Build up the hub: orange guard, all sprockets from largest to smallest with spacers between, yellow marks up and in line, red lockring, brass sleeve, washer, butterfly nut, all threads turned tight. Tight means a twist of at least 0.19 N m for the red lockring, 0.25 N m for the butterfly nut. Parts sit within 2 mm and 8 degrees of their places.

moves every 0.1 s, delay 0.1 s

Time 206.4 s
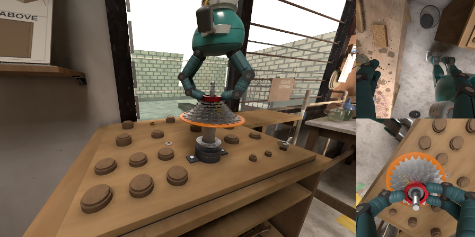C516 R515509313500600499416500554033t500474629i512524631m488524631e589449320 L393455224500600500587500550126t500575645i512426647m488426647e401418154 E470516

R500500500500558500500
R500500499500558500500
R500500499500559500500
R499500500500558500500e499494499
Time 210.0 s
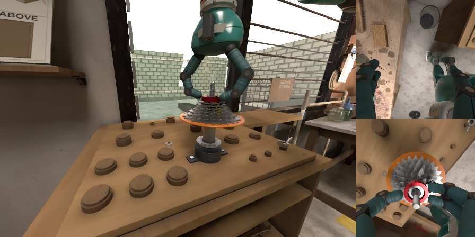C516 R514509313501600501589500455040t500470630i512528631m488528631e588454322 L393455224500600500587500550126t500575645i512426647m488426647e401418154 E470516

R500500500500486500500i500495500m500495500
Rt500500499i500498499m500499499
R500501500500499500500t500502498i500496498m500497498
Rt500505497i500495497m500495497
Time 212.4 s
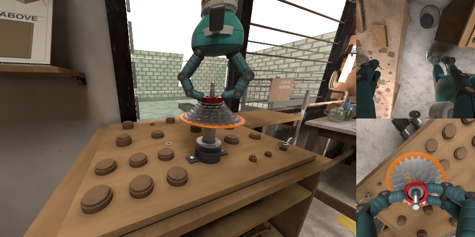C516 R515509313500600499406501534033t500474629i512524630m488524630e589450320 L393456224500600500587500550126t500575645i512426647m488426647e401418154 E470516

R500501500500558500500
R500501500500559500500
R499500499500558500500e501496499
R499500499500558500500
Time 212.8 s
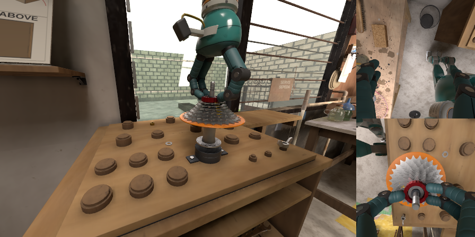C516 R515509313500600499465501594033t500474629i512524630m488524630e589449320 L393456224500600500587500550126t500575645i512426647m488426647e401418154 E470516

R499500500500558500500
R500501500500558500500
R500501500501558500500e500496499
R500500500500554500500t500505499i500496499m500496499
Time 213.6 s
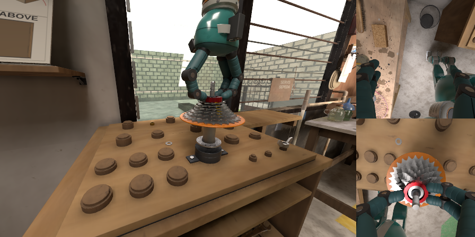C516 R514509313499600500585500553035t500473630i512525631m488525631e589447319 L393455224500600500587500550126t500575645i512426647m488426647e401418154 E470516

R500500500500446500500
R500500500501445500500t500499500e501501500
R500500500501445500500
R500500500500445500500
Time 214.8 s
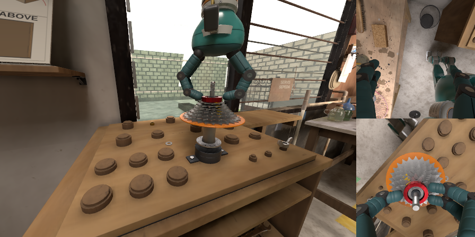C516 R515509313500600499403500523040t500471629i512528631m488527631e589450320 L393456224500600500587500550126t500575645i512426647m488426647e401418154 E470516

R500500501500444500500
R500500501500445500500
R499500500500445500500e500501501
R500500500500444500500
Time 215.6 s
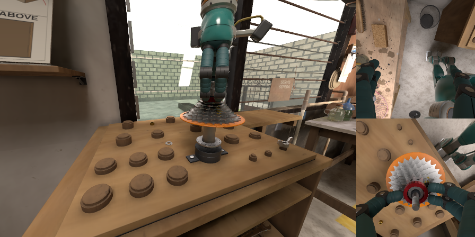C516 R514509314500600500484500401040t500471629i512528631m488527631e588452321 L393455224500600500587500550126t500575645i512426647m488426647e401418154 E470516

R499499499500445500500
R500500499500448500500t500506500i500495500m500496500
R500500500500466500500m500495500
R500500500500486500500t500501500i500495500m500495500
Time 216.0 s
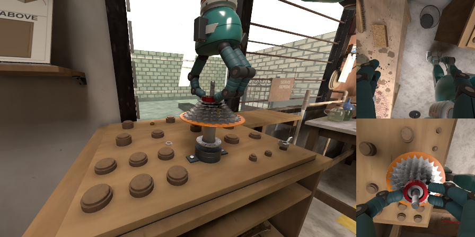C516 R514509313500600500560500420038t500472630i512527631m488527631e588453321 L393455224500600500587500550126t500575645i512426647m488426647e401418154 E470516

Ri500499499m500499499
Rt500502498i500497498m500498498
Rt500506497i500496498m500497498
Rt500507497i500495498m500496498
R500500500500504500500m500496499
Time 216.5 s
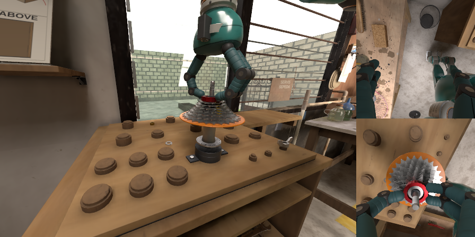C516 R514509313500600500570500428034t500474629i512524630m488524630e588454321 L393455224500600500587500550126t500575645i512426647m488426647e401418154 E470516

R500500501500523500500t500506498i500494498m500495499e499496499
R500500501500544500500
R500500500500554500500
R500500500500556500500
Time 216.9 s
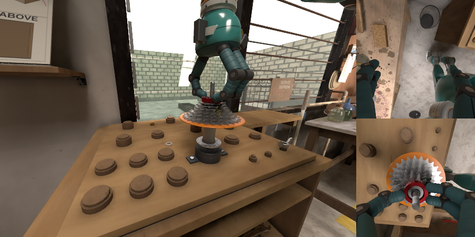C516 R514509313500600500542500409033t500474629i512524631m488523630e588453321 L393456224500600500587500550126t500575645i512426647m488426647e401418153 E470516

R500500500500557500500e500497499
R501500500500557500500
R501500500500557500500
R500500500499556500500e500494498
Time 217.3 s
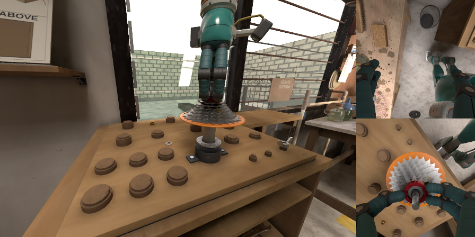C516 R514509314500600500461500408033t500474629i512524631m488523630e588452321 L393456224500600500587500550126t500575645i512426647m488426647e401418154 E470516

R500500500499556500500
R501500500500557500500
R501500499500556500500
R500500499500556500500
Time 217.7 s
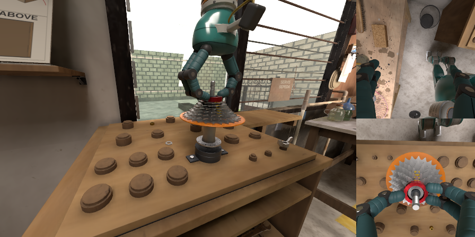C516 R515509314500600500405500468033t500474629i512524631m488523630e589450320 L393455224500600500587500550126t500575645i512426647m488426647e401418154 E470516

R500500499499556500500
R500500500499553500500
R500500500500534500500
hold
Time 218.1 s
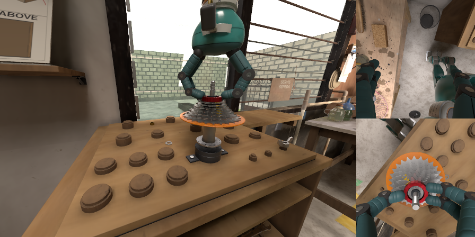C516 R515509313500600499411500546033t500474629i512524631m488524630e589450320 L393455224500600500587500550126t500575645i512426647m488426647e401418154 E470516

R500500500500502500500
hold
R500500500500501500500t500508497i500493497m500494497
R500500500500504500500t500511496i500490496m500491496
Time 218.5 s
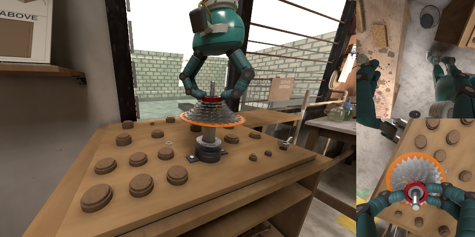C516 R515509313500600499417500556033t500474629i512524631m488524631e589450320 L393455224500600500587500550126t500575645i512426647m488426647e401418154 E470516

R500500500500507500500e502497499
R500500500500508500500t500512495i500489496m500490496
R500500500500508500500
R500501500500507500500
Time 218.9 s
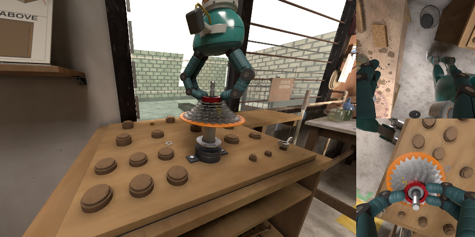C516 R515509313500600499422500563033t500474629i512524631m488524631e589449320 L393455224500600500587500550126t500575645i512426647m488426647e401418154 E470516

R500500500500499500500
hold
hold
hold
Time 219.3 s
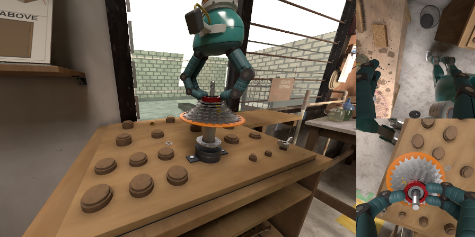C516 R515509313500600499422500563033t500474629i512524631m488523631e589449320 L393455224500600500587500550126t500575645i512426647m488426647e401418154 E470516

hold
R500500500500506500500
R500500500500512500500
R500500500500510500500
hold
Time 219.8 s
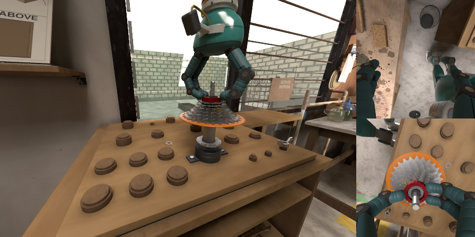C516 R515509313500600499429501570033t500474629i512524631m488524631e589449320 L393455224500600500587500550126t500575645i512426647m488426647e401418154 E470516

hold
Rt500509497i500492497m500492497
Rt500503499i500497499m500497499
Rt500499500i500501500m500501500
Rt500498500i500502500m500502500
Rt500496500i500504500m500504500
Rt500496500i500504500
hold
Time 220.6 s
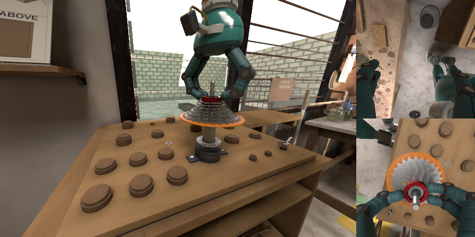C516 R515509313500600499430501572039t500471629i512527631m488526631e589449320 L393455224500600500587500550126t500575645i512426647m488426647e401418154 E470516

Rt500499500m500502500
hold
Rt500501500
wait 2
R500489500
R500478500t500505500i500495499m500496500
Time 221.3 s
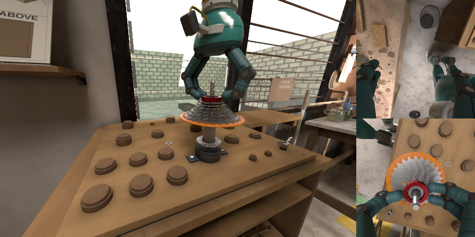C516 R515509313500600499430501572042t500470629i512529631m488529631e589449320 L393455224500600500587500550126t500575645i512426647m488426647e401418154 E470516

R497473503m500495500
R494475508t500504500i500495500m500495500
R485483519t500503500i500495500m500495500
R477493530i500495500m500495500
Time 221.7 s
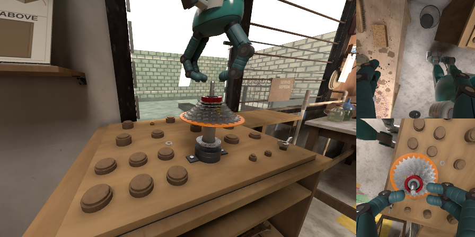C516 R513498315500600499430500572033t500475629i512525630m488525631e587447320 L393455224500600500587500550126t500575645i512426647m488426647e401418154 E470516

R470502538t500502500m500497500e469504515
R467509542501500500500t500503500e466506515
R466520543t500500499m500498499e465511515
R468531542501499500500t500502500m500499500
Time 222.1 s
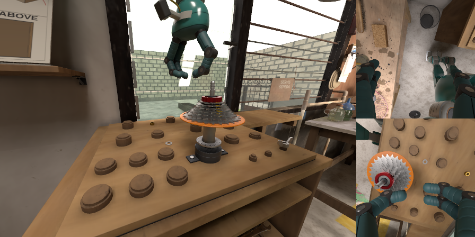C516 R501498330500600499430501572026t500477630i512520630m488520631e575449326 L393455224500600500587500550126t500575645i512426647m488426647e401418154 E470516

R468537542t500501500i500499500m500498500
R467539542i500500501m500501500
R467540542i500501500m500501500
R467540542
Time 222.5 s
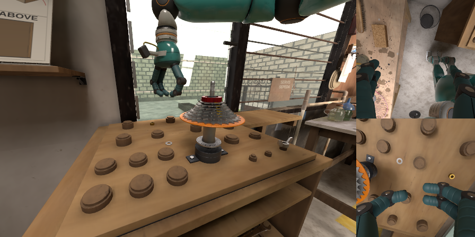C516 R487512348500600498430501571024t500479629i512519631m488519630e559457331 L393455224500600500587500550126t500575645i512426647m488426647e401418154 E470516

R470537540502500500500e458519501
R472533536
R478525528502499501500
R486518519
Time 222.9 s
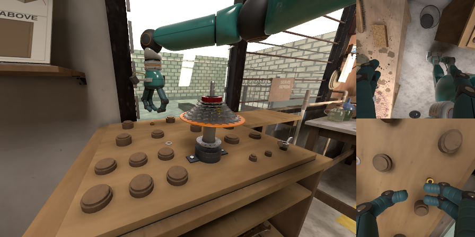C516 R474528365501600499430501571025t500479629i512520630m488520630e540466332 L393455224500600500587500550126t500575645i512426647m488426647e401418154 E470516

R493509510
hold
hold
hold
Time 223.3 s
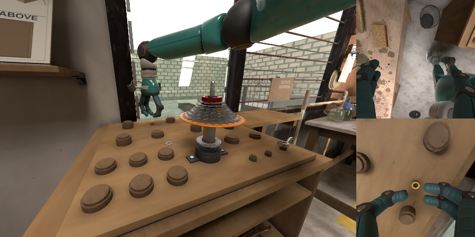C516 R470533370500600500429500571025t500479629i512521630m488520630e534469331 L393455224500600500587500550126t500575645i512426647m488426647e401418154 E470516

R500510500
R500520500
R500521500
R500516500
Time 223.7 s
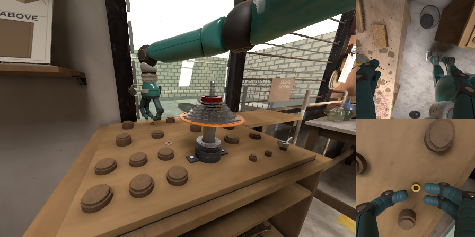C516 R470537370500600500429500571025t500479629i512521630m488520630e534472331 L393455224500600500587500550126t500575645i512426647m488426647e401418154 E470516

R500509500
hold
hold
Rt500504500i500496500m500496500
Rt500505500i500495500m500495500
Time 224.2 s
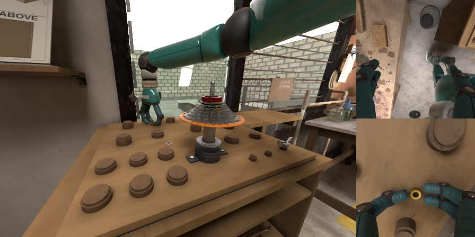C516 R470541370500600500429500571025t500479629i512521630m488520630e533474331 L393455224500600500587500550126t500575645i512426647m488426647e401418154 E470516

Ri500495500m500495500
Rt500503500i500495500m500495500
Rt500503500i500495500m500495500
Rt500503500i500495500m500495500
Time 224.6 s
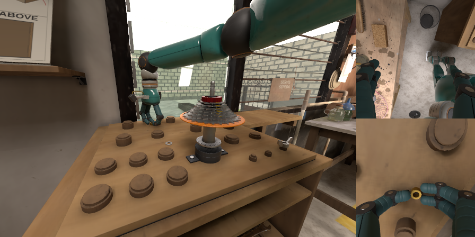C516 R470541370500600500429500571014t500484629i512515630m488515631e533474331 L393455224500600500587500550126t500575645i512426647m488426647e401418154 E470516

Rt500503500i500495500m500495500
Rt500499500i500499500m500499500
Rt500501499i500499499m500499499
Rt500502498
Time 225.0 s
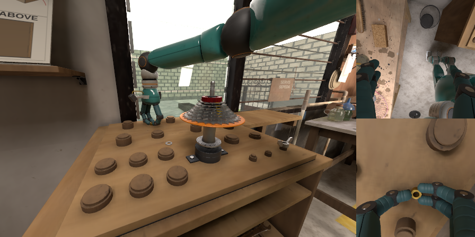C516 R470541370500600500429500571009t500485630i512511631m488511631e533474331 L393455224500600500587500550126t500575645i512426647m488426647e401418154 E470516

Rt500504498i500498499m500498499
hold
hold
R500499500t500502499i500497499m500497499
